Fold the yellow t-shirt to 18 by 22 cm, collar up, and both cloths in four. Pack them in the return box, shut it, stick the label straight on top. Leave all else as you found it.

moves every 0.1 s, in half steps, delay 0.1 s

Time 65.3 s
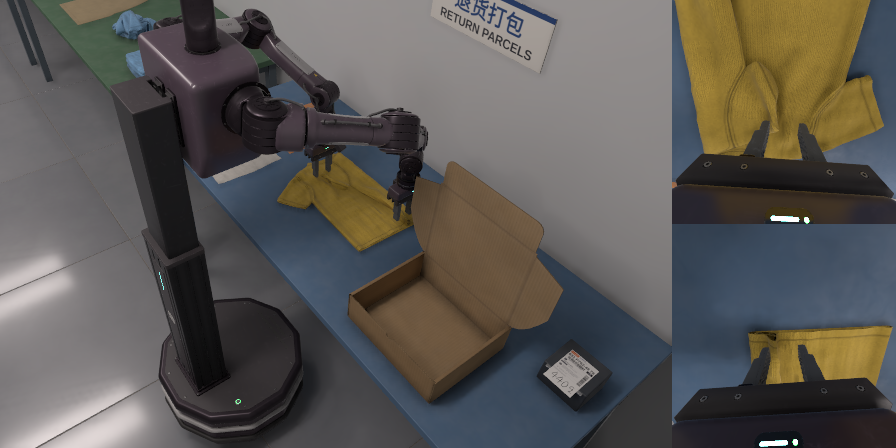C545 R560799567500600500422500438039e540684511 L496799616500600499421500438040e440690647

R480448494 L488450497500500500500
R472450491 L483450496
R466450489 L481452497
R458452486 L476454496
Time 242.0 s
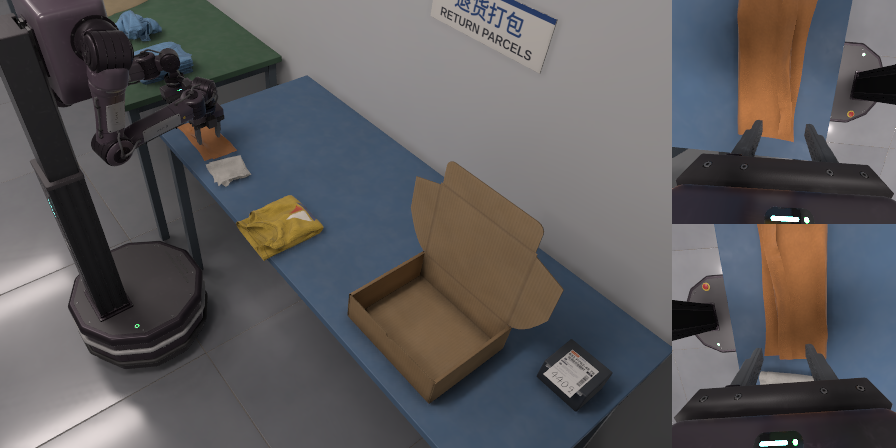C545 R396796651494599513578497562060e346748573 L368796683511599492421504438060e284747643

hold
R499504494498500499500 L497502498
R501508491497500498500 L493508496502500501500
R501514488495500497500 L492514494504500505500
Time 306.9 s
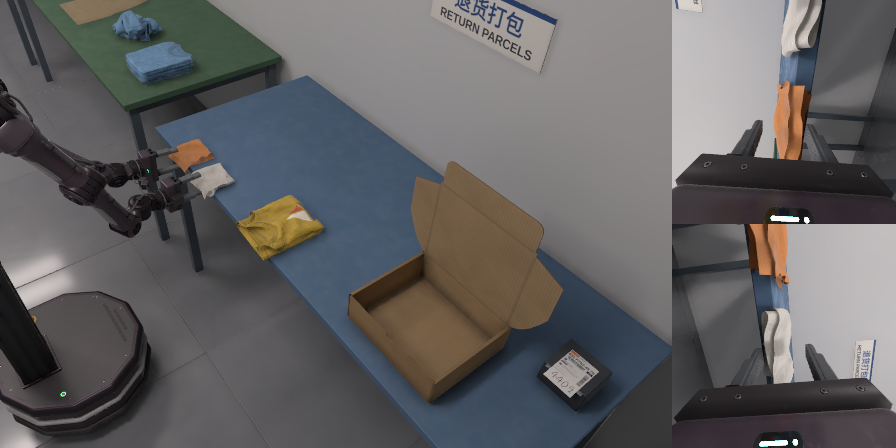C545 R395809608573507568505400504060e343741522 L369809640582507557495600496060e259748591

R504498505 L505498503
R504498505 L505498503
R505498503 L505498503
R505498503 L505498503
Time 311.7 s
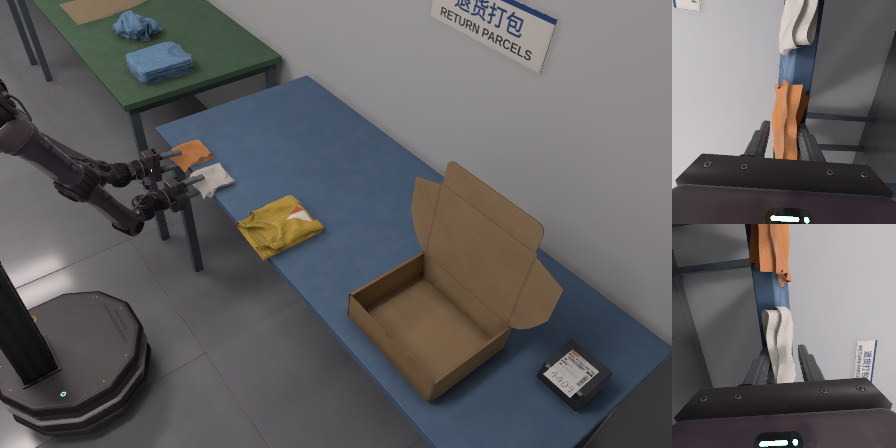C545 R397810610573506568505400504039e338742526 L371811642582507557495600496039e264748592

R498496499500500500497 L498498499500500500497
L498498499
R498496499500500500497 L498498499500500500497
hold
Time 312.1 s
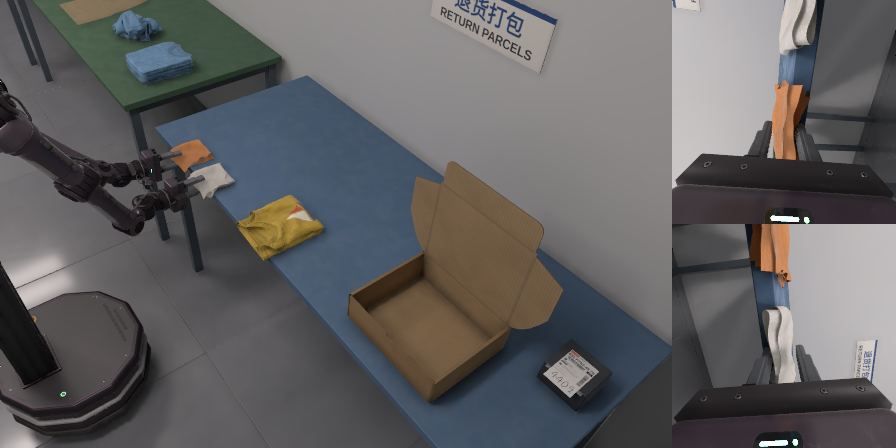C545 R397810610573506568505400504033e339742526 L371811642582507557495600495033e263748592

R498498499500500500497 L498498499500500500497
hold
R498498499500500500497 L498498499500500500497
R498496499
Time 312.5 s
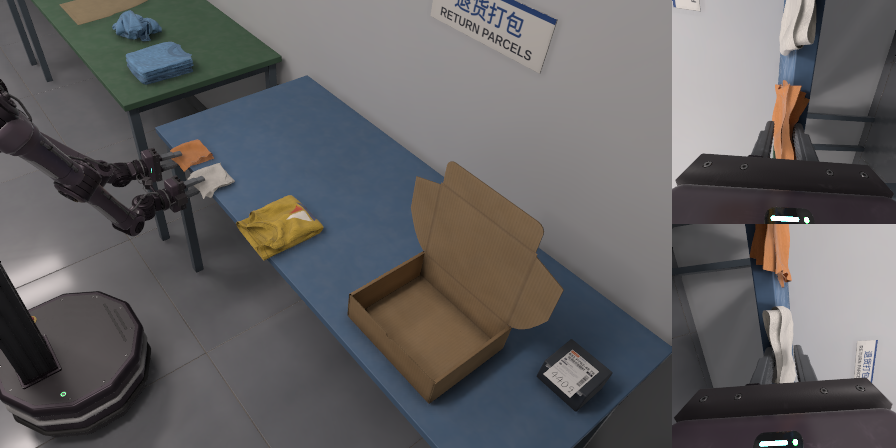C545 R397811610573507568505400504027e339742526 L372810642582507557495600495027e263748592

R498496499500500500497 L498498499500500500497
hold
R498498499500500500497 L498498499500500500497
hold
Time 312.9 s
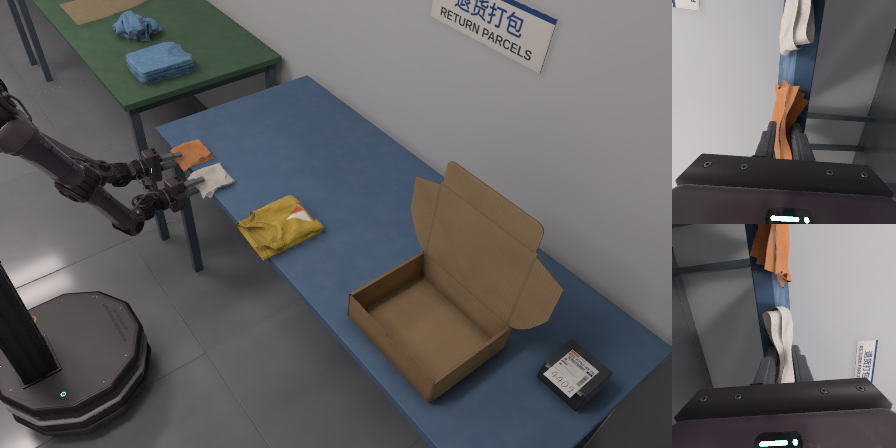C545 R397810610573507568505400504021e339742526 L372811642582507557495600495021e263748592

R498496499500500500497 L498498499500500500497
hold
R499498497500500500497 L498498499500500500497
hold
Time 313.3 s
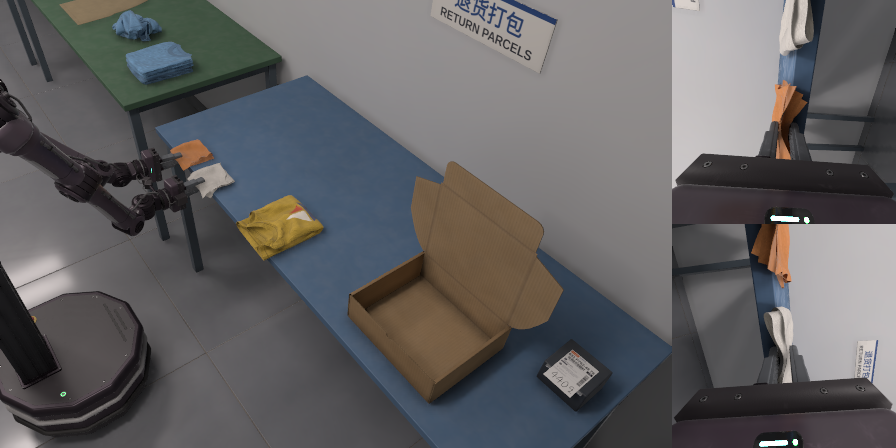C545 R397810610573507568505400504015e339742526 L372811642582507557494600495015e263748592

R499496497500500500497 L498498499500500500497
L498498499
R498498499501500498497
hold
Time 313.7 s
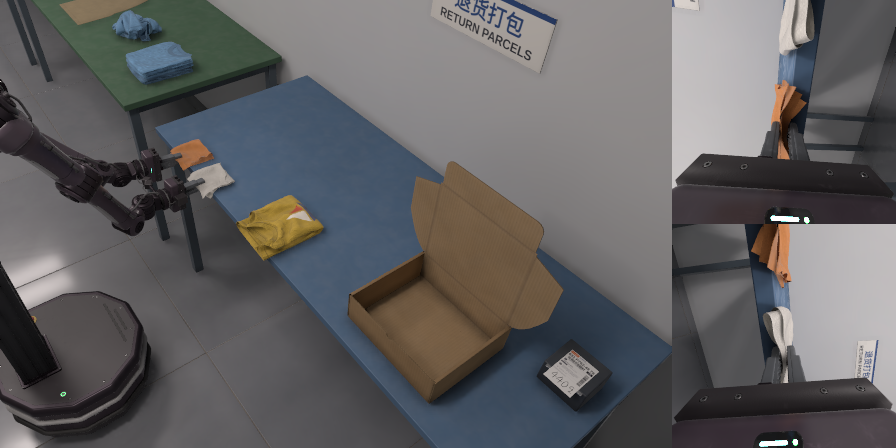C545 R397810610573507568506400504008e340742525 L371811642582507557494600495012e263748592

hold
hold
L498498499
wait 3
R499496497 L497498498
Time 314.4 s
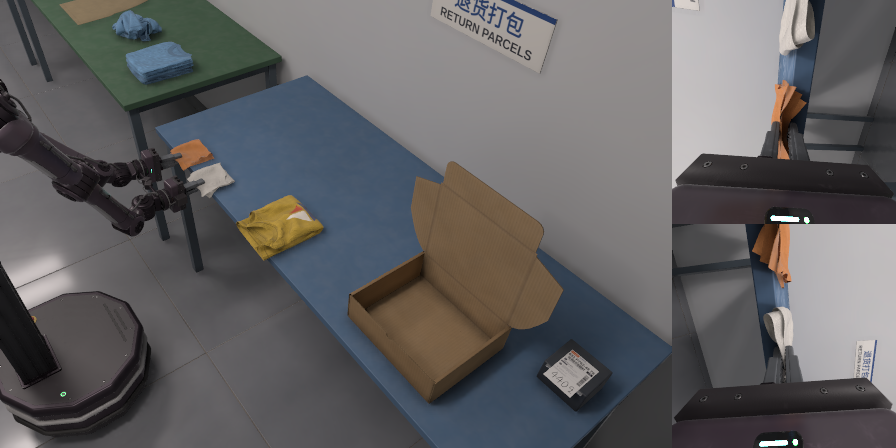C545 R397811610573506568505400504004e337742527 L371811642582507557494600495012e263748592

R498496496
hold
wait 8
L497496498501500498497
L497496498501500498497
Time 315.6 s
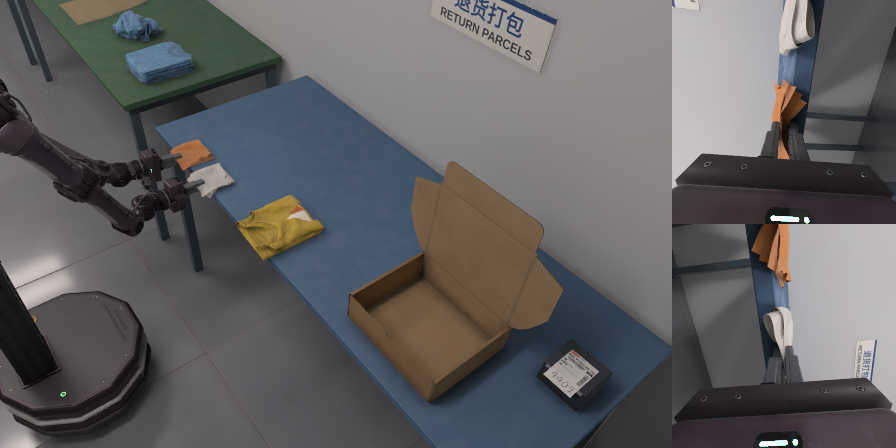C545 R397810610573506568505400504004e338742526 L371811642582507557494600495012e263748592

L497498498500500500497
L498498499500500500497
L498498499500500500505
hold
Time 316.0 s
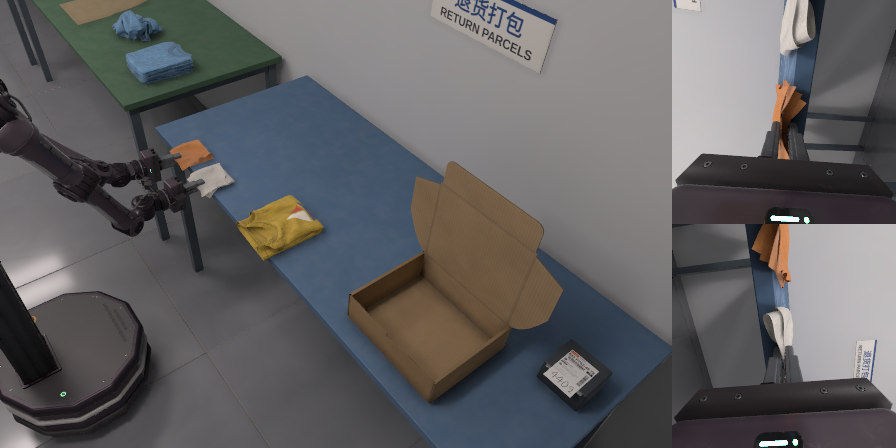C545 R397810610573506568505400504004e338742526 L371810641582507557495600496011e262748592

L498498499500500500505
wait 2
R500492500499500502500 L502492501
R502482501496500502500 L503482502499500502500
R508472503496500502500 L505474503498500503500
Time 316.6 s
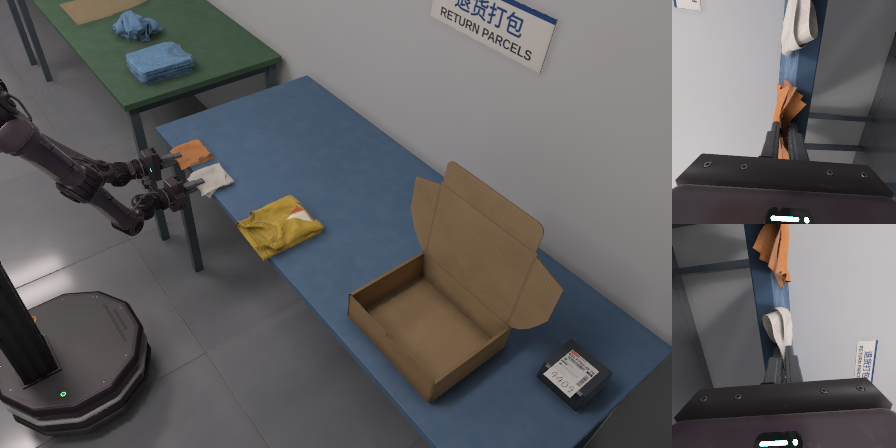C545 R397810610573507568506400505004e340742525 L371809642582507557495600495011e262748592

R508464506497500505500 L506466506497500505500
R512456508493500510500 L509460508493500510500
R510456509490498515500 L512456511489502512500
R512454511488498514500 L512454511488502514500
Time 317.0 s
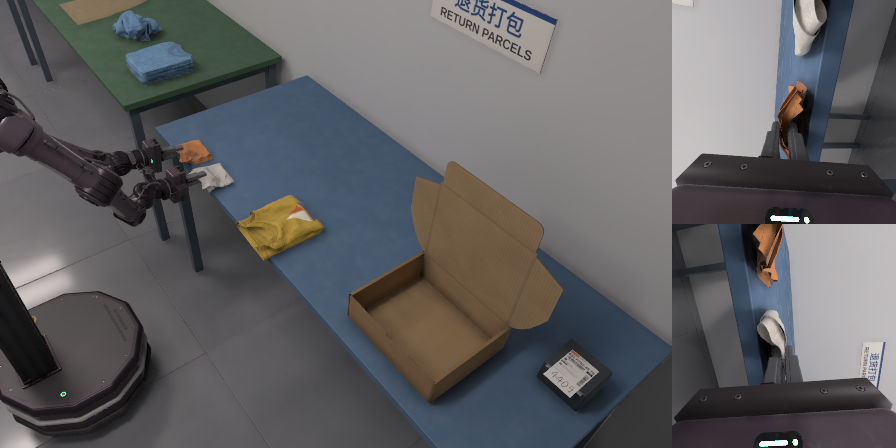C545 R399802611573515567512401510004e356736517 L374802644581515556489599491011e255749595

R511454512487498515500 L512454511487502515500
R509454511489498517500e556454470 L510454509487502515500
R510454509489498517500e550454473 L510454509487502515500
R509454508488498518500 L509454508485502514500
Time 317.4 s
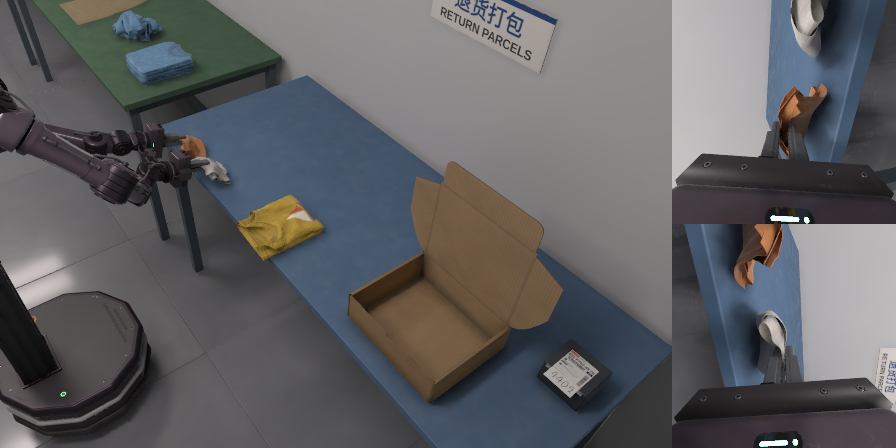C545 R402792614569530566523405519004e371727509 L376792646580530553477595482011e250749599

R508454510488496518500 L509454508484502516500
R508454510485496519500 L509454508485502519500
R509454508485498519500 L509452508486502517500
R507452507487498520500 L506454506484502516500
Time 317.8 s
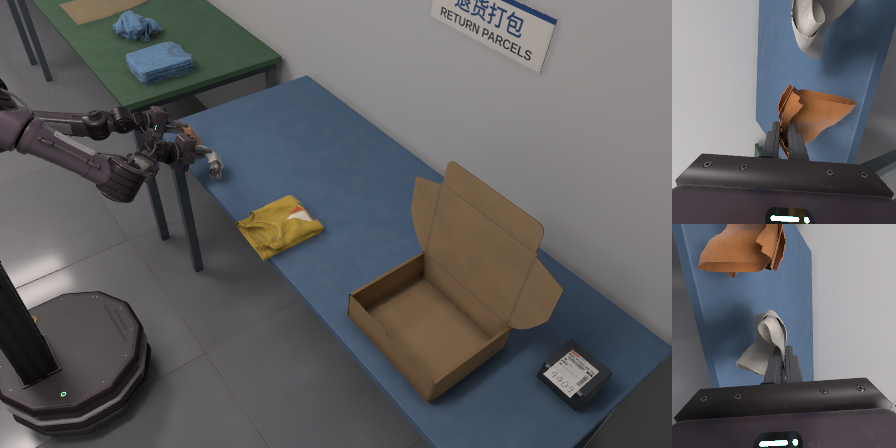C545 R405782616562546563536411529004e378718502 L379782648575546547464589471011e249748603

R504454505487498520500 L504454505483502518500
R502452501486498517500 L503452502483502518500
R498454499486498517500 L500452500484502516500
R497454498488498518500 L497452498486502517500
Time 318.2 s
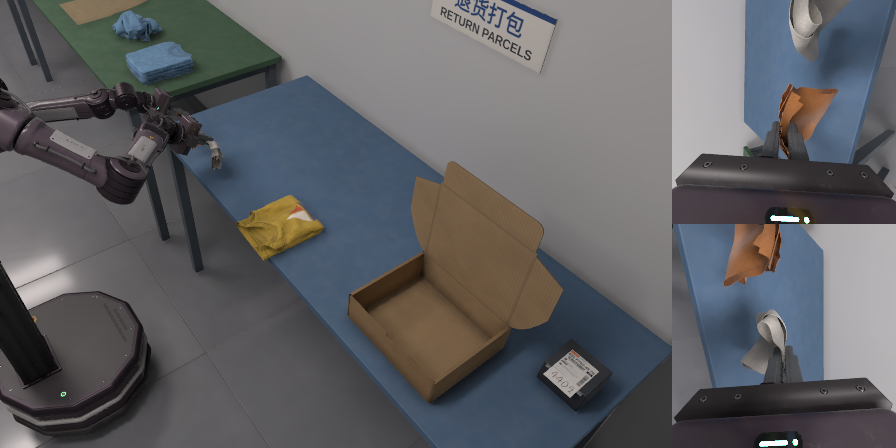C545 R406771617554560559547421538004e381715498 L380772649569561539452579462011e254747605

R494454498488498518500 L495450497487500515500
R494452498486498517500 L495450497485500514500
R495452497486498517500e500498539 L496452499485502514500
R495456497487498515500 L495456497488502514500
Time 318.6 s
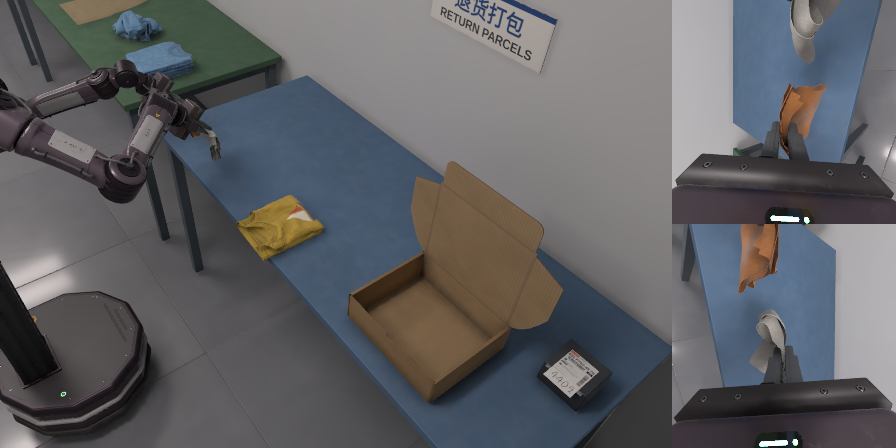C545 R406761617544572553557432546004e380716500 L380761648561572532443568454011e261746605

R495462497488498514500 L495460497489500512500
R494472498491500510500 L497470498492500509500
R494480498496500507500 L497480498494500506500
R497488498498500503500 L497488498498500503500
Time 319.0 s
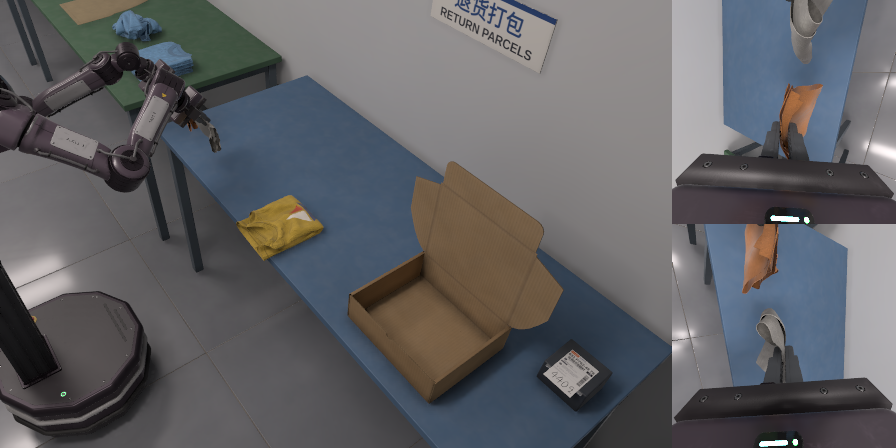C545 R405753617537580548563441550004e380715508 L379753648555579526438560450011e270745602

R497496498
hold
hold
hold
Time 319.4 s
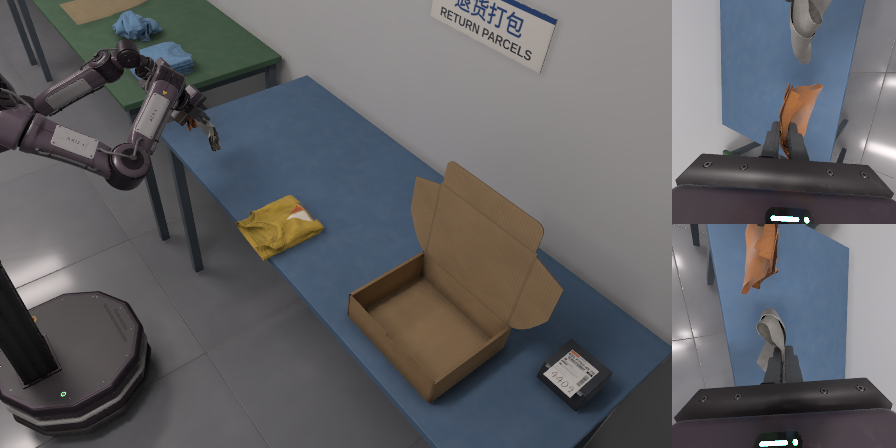C545 R405753616536580547563442551004e381714509 L379753648554580525437559449011e272744602

hold
L497498501
R496498499 L496498502
hold
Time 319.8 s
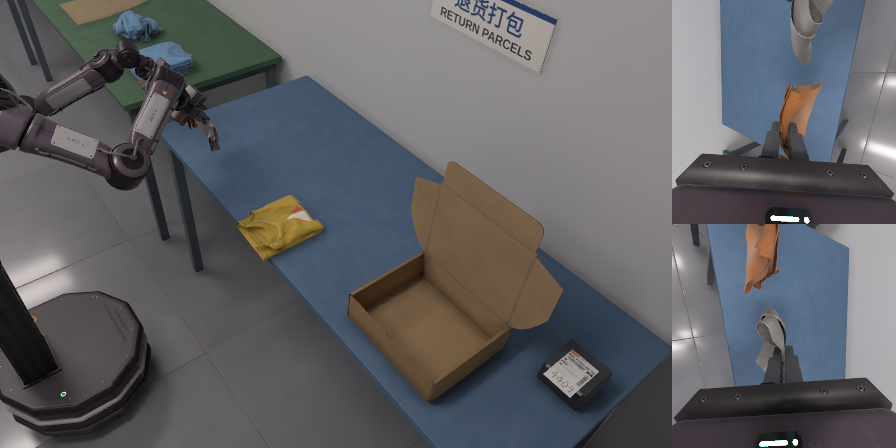C545 R405753616536580547563442551004e381714509 L379753648554580525437559449011e272744602

hold
R497500501
hold
hold
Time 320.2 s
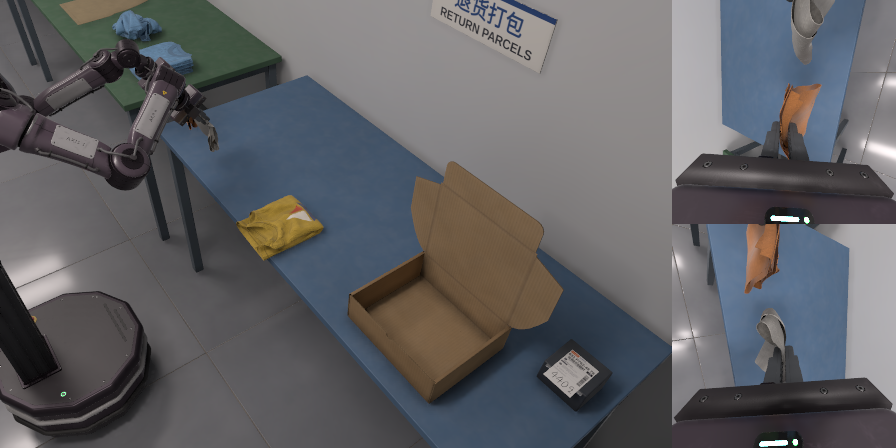C545 R405753617536580547563442551004e380714509 L379753648554580525437559449011e272744602

hold
hold
B500499500
B501496500
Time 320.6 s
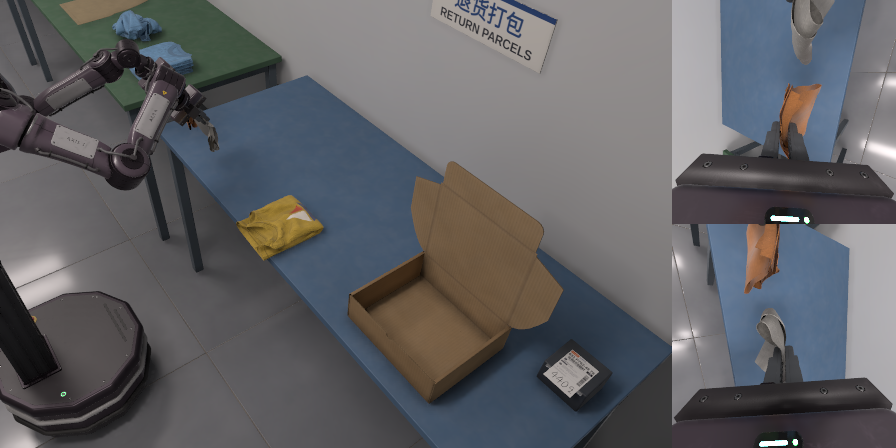C545 R405753617536580547563442551004e380714509 L379753648554580525437559449011e272744602

B502491500
B503487500
B504482500
B505478500
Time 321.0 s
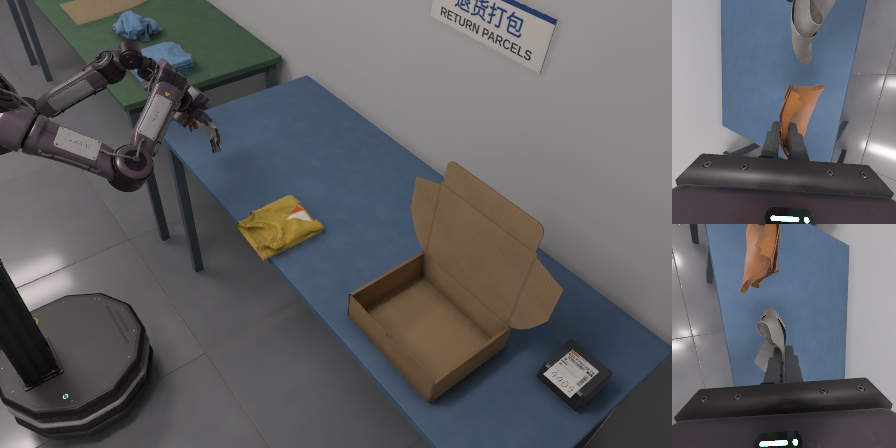C545 R408753614536580547563442551004e383714507 L382753646554580525437559449011e275744600

B505474501
B506471501
B507467501
B508464500
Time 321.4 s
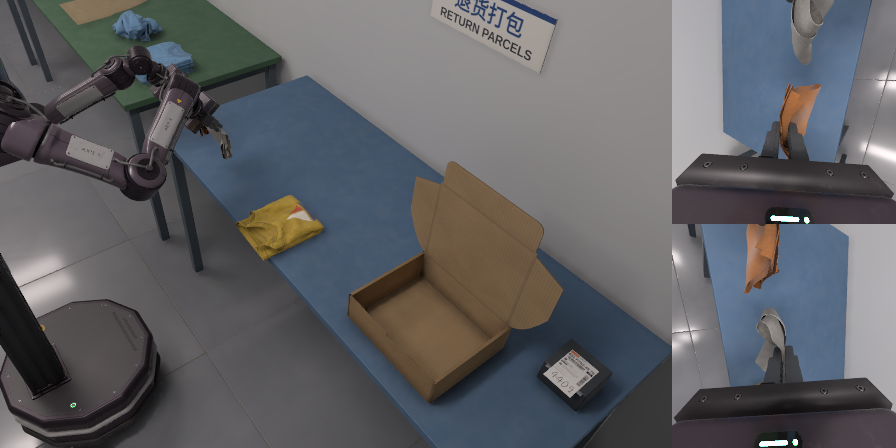C545 R417753606536580547563442551004e392714500 L392752638554580525437559449011e283744592

B508460501
B509456501
B510453501
B511450501
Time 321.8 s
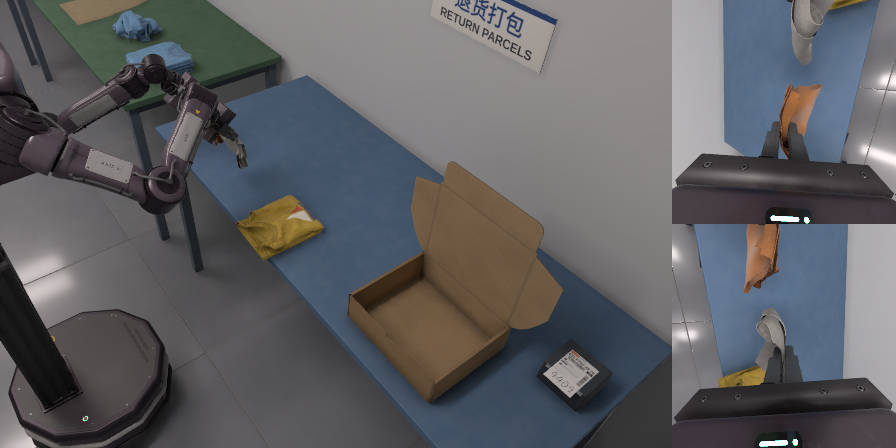C545 R432753595536580547563442551004e406714488 L406753626554580525437559449011e297744581

R499498497 B511448501
B512445501
B512443501
B513441501
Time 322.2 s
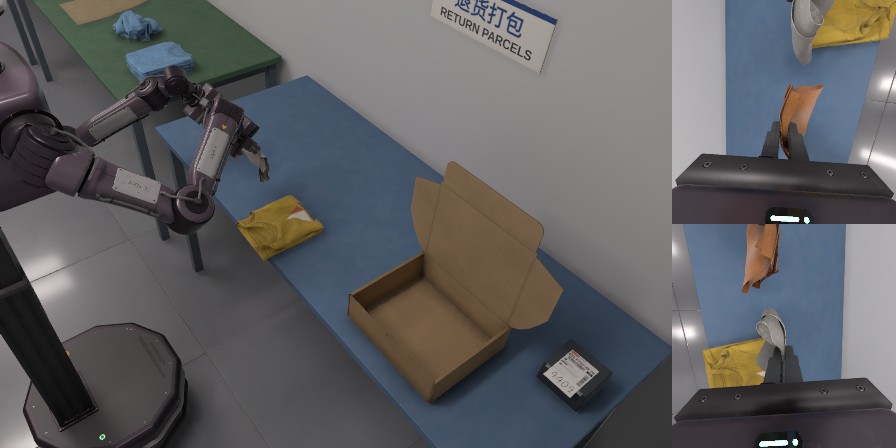C545 R450753579536580548563442551004e425714474 L424753611554580526437559449011e315744566

B513439501
B513437501
B513436501
B514436501
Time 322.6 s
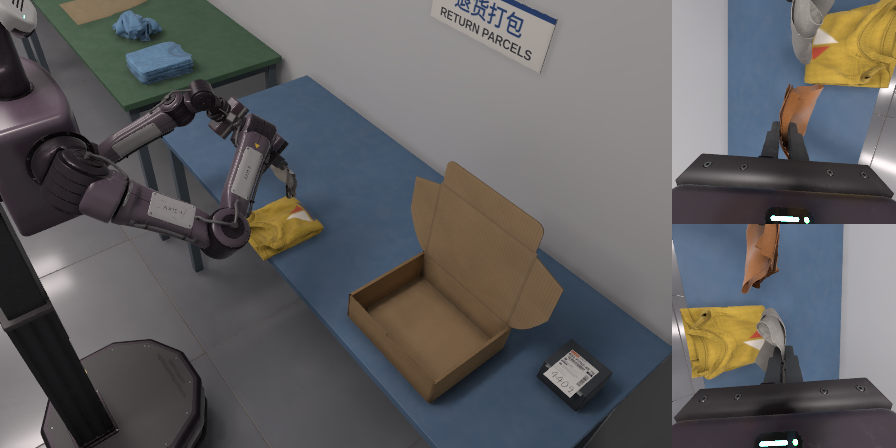C545 R472753562536580548563442551004e446714456 L446753593554580526438559449011e337744548

B514435501
B514434501
B514433501
B515434501
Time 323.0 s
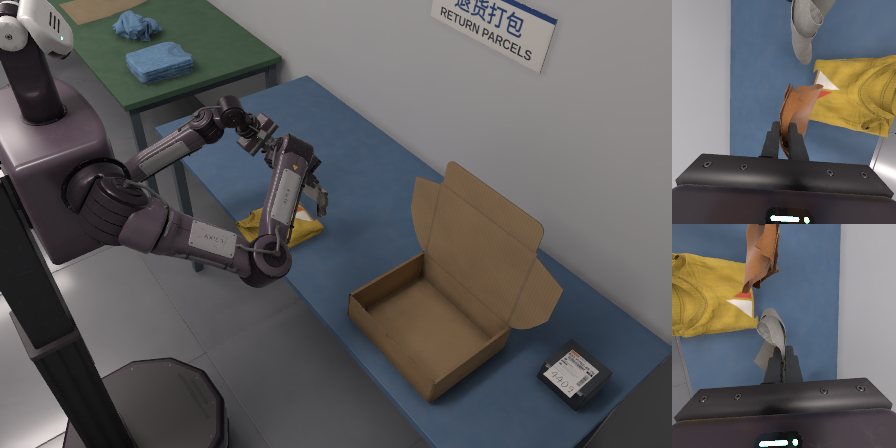C545 R495753543535580548563442552004e469714438 L469753575554580526438559448011e360744529

B514435501
B514435501
B514436502
B514437502
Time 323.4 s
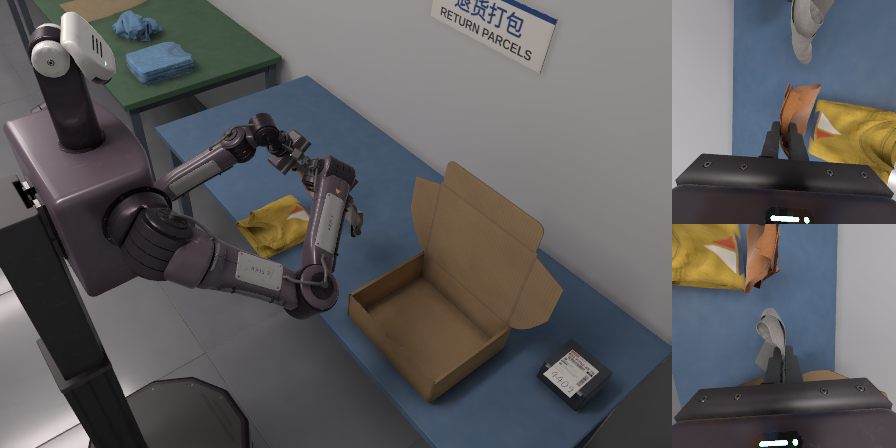C545 R518753525535580548563442552004e493714419 L492753556554580526438559448011e383744510

B513439501
B512441501
B512443501
B512445501
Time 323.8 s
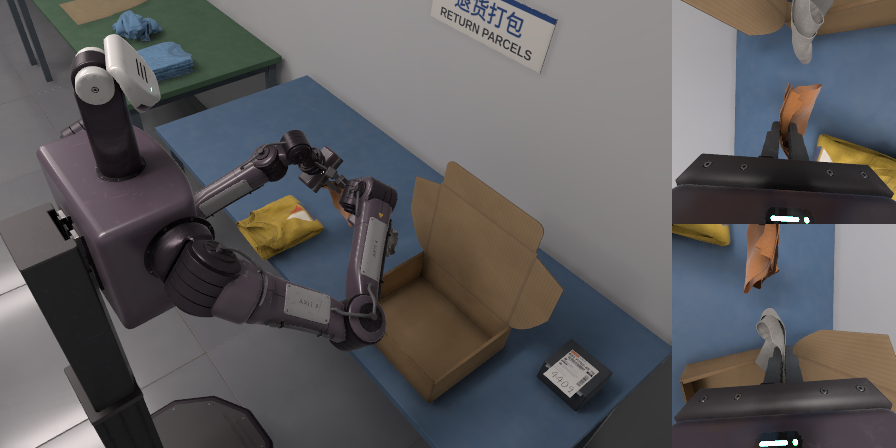C545 R540753508535580548562442552004e515714402 L513753539554580527438559448011e405744493

B511447501
B511450501
B510453501
B509456501
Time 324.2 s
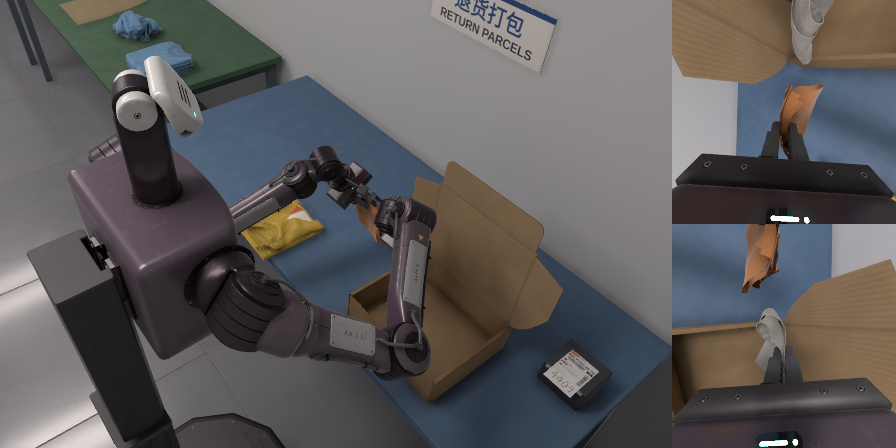C545 R558753494535580548562442552004e534714387 L532753525554580527438559448011e423744478

B509459501
B508463500
B507467500
B506470501
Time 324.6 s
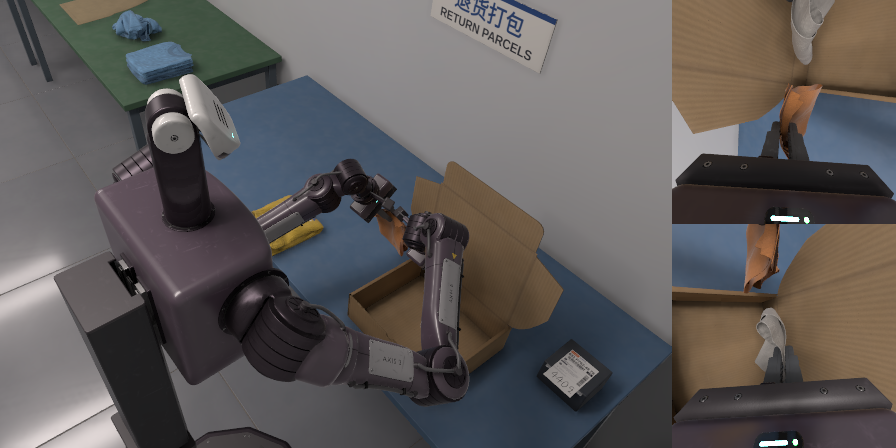C545 R572753483535580548562442552004e549714376 L546753514554580527438559448011e438744466

B506474501
B505478500
B504482500
B503487500
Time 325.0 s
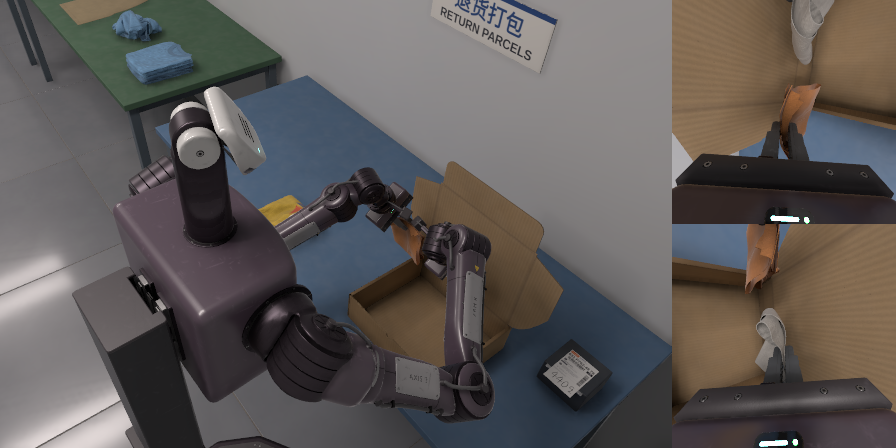C545 R581753476535580548562442552004e559714369 L554753507554580527438559448011e448744458

B502491500
B501495500
hold
hold
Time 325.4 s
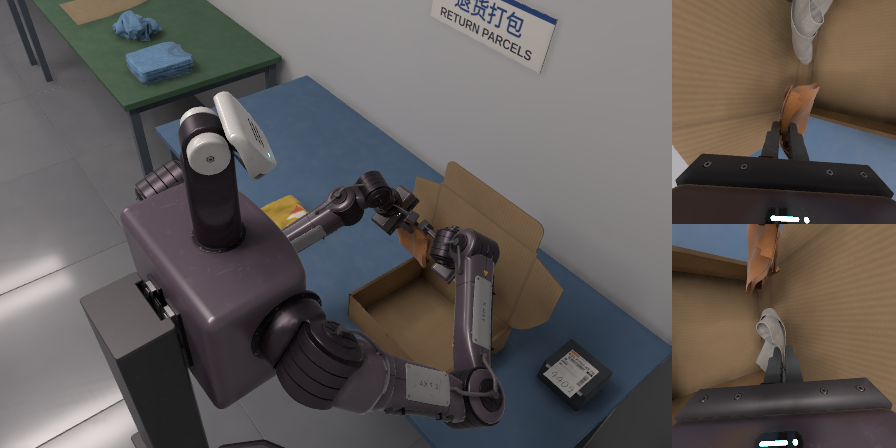C545 R584753474535580548562442552004e562714366 L557753505554580527438559448011e451744455

hold
hold
hold
hold
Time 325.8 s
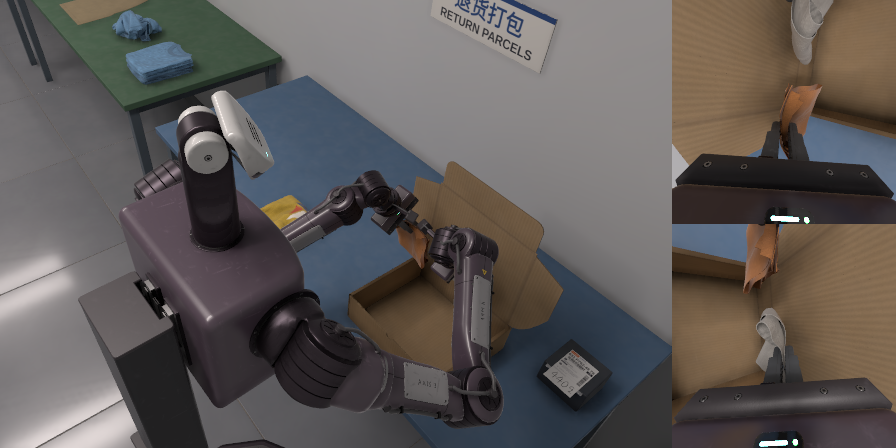C545 R584753474535580548562442552004e562714366 L557753505554580527438559448011e451744456

hold
R501498496 L502500494
R505500489 L509500487499500502500
R511502481499502502500 L517502478499502502500
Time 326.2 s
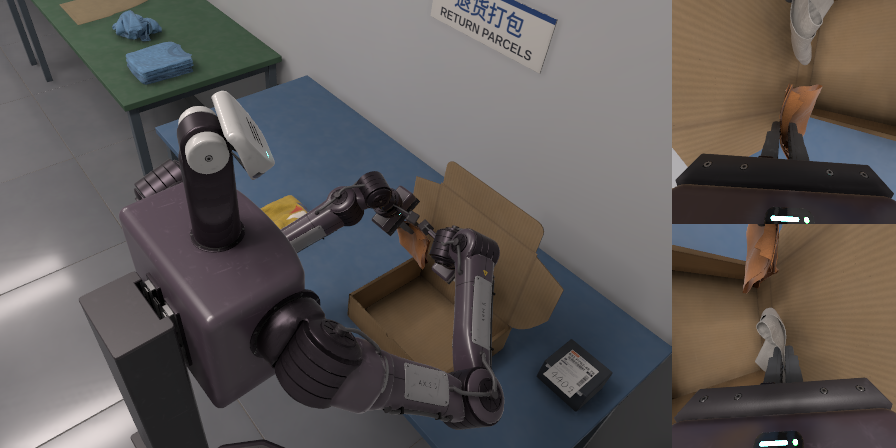C545 R584753473535580548562442552004e563714365 L558753504553580527438559447011e451744456

R514506476498502503500 L525506471499504502500
R518510473496502502500 L527512467498502503500
R518514473496504502500 L528516466498502503500
R516518477498504503500 L526518469498504503500
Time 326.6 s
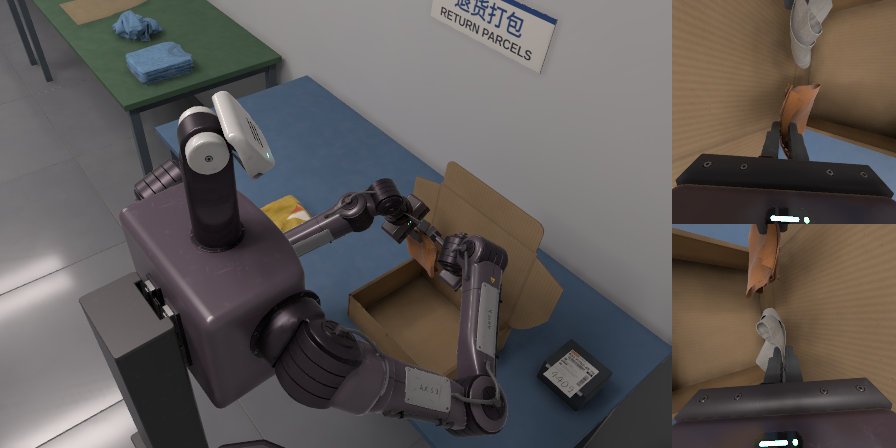C545 R588755468534582546564444552004e563714362 L564755498552582525436556448011e454743457

R512520482498502503500 L522520474496504502500
R505522489496502502500 L518522483496502502500
R501524496495502504500 L515524488497502505500
R502528501 L512530493497502505500
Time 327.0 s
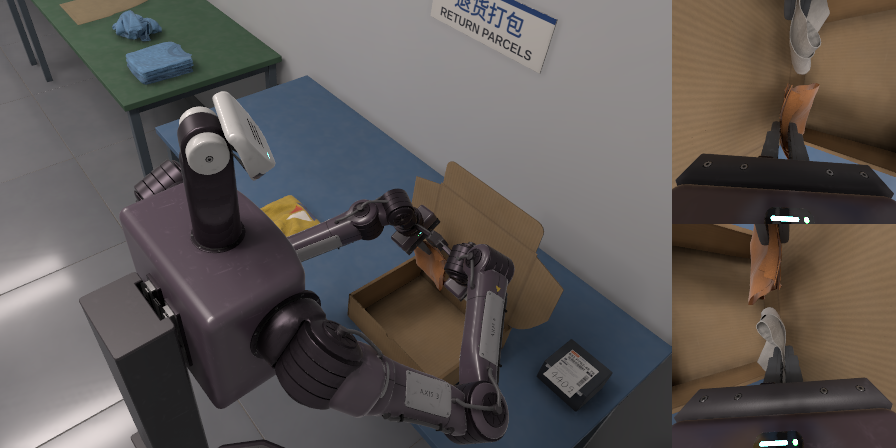C545 R591760465533584543566447552004e563714359 L569760493550584522433553448011e457741457

R504534505498500503500 L509536497496500502500
R504542505497500505500 L508540498496500502500
R504542505498500503500 L508542498498500503500
R504544505498500503500 L507544500498500503500
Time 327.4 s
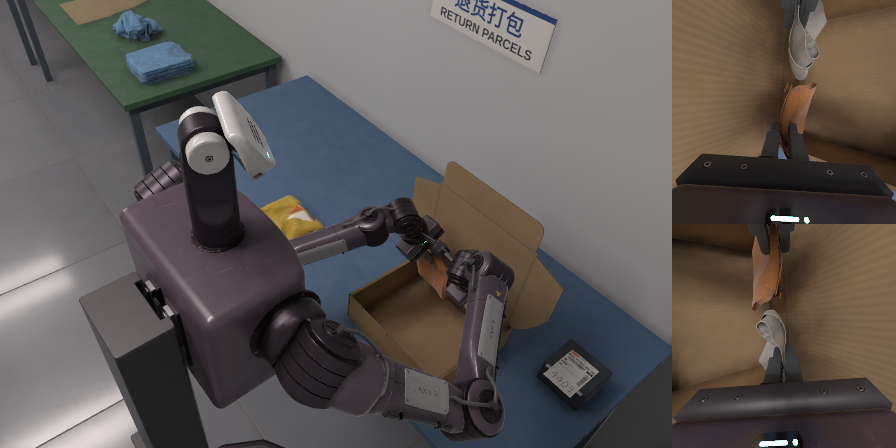C545 R592769466530586541568450553004e562716361 L572769492548586519432550447011e460740456

R502546504498500503500 L504546501498500503500
R499544502498500503500 L500544500498500503500
R496542499 L497542498
R495542497497500501500 L494542498497500501500
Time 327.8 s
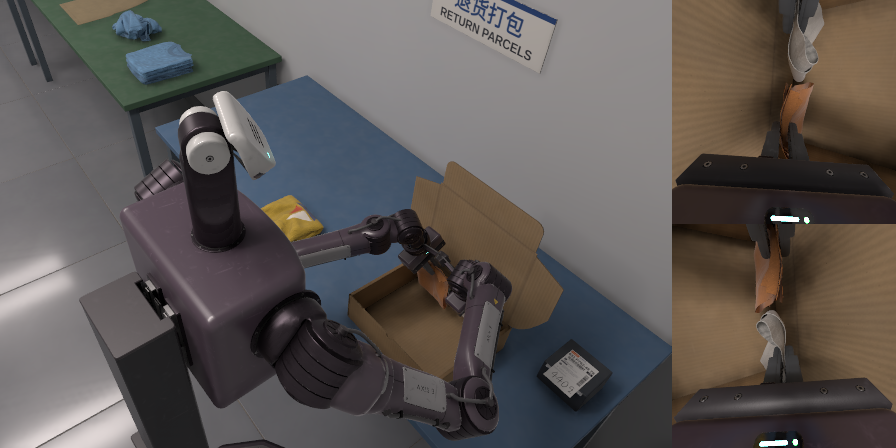C545 R593779467528588540570453554004e561718363 L573779492545588518430547446011e461740457

R493542496 L492544497
R491540496499500502500 L492540494499500502500
R488536492 L487538494
R482534488 L481536489499500502500
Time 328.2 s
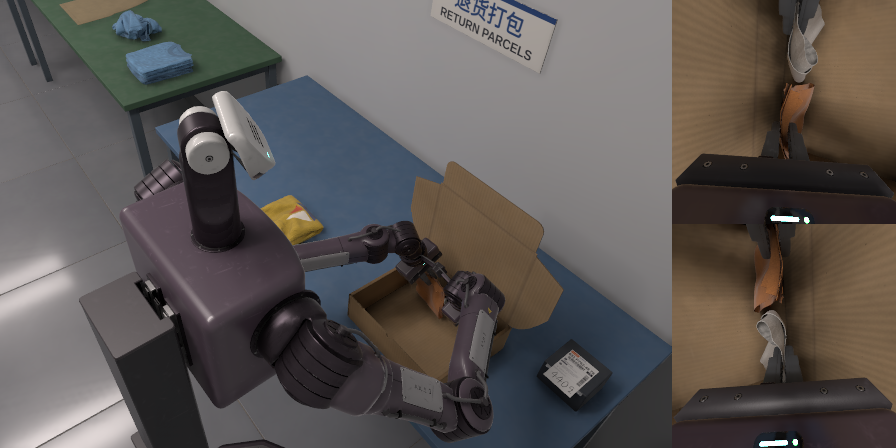C545 R592789466527588539570455555004e559720363 L572789491544588517430545445011e461740456

R475532480499500502500 L475532483e487508487
R471530478 L471528478e484510484
R470528477499500502500 L470528477499500502500e482510488
R471528478 L470528480
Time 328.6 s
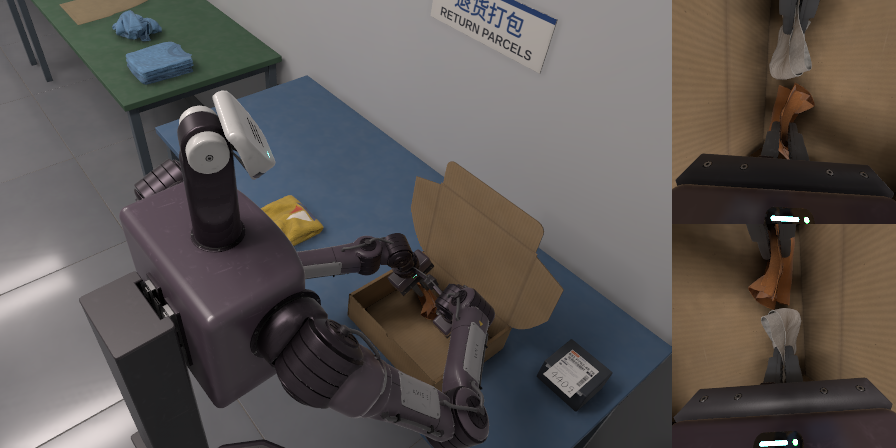C545 R587797462526589538571456555004e557722360 L567797487543589516429544445011e456742454

R473526479 L473526479499500502500
R472522481499500502500 L472522481
R473516482 L473518482499500502500
R480510487 L480512487
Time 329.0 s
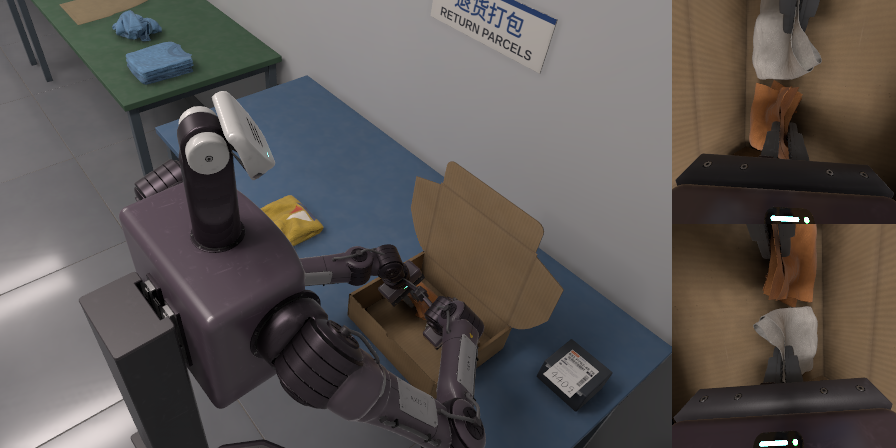C545 R581802457525589537571457556004e555724356 L561802483542589515429543445011e451745452

R485508490 L485508490
R492502494499500502500
R497500498
hold
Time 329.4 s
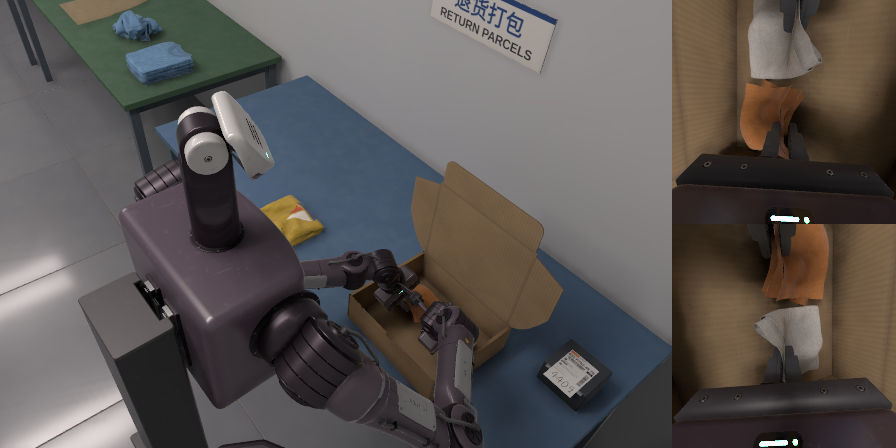C545 R579804455524590537571458556004e555725353 L559804481542590515429543445011e448746451

hold
hold
R494502498 L495502497
R493506496 L492508494
R493508496 L492510494
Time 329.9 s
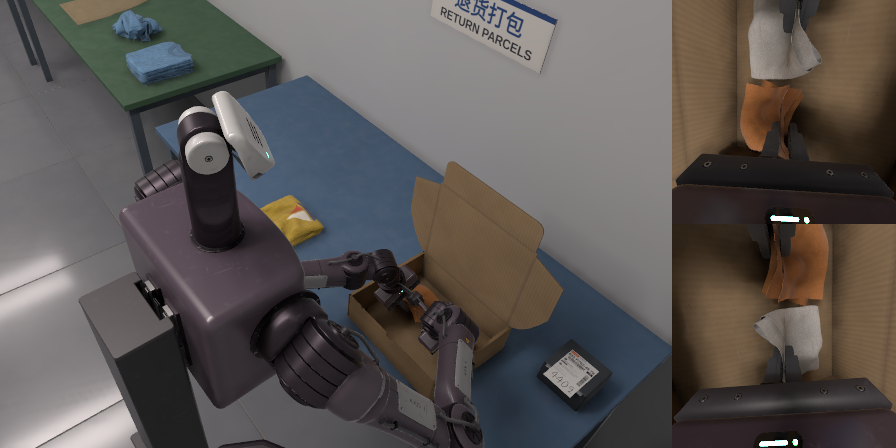C545 R579804455524590537572458556004e555725354 L559804481542590515428543445011e448746451

R493508496499500497500 L493508496
L495504497
R496500499500500500500
hold
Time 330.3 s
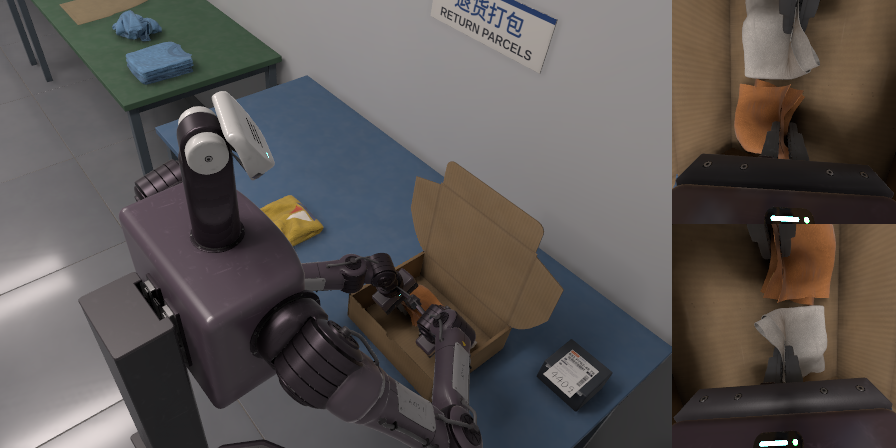C545 R578806455525590537571457556004e554726353 L558806480542590515429543445011e447746450

hold
R498498499
R498498499500500500532 L497498501498500499531
hold
hold
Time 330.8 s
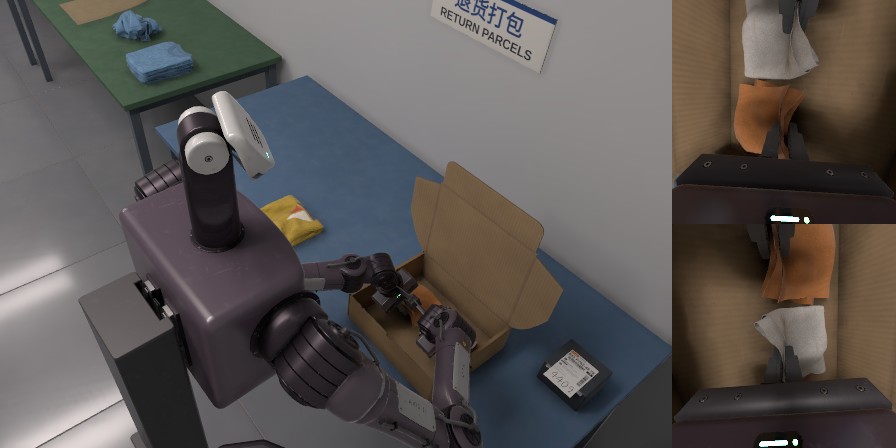C545 R578806455525590537571458556004e554726353 L558806480542590514429542444011e447746450

hold
hold
hold
hold
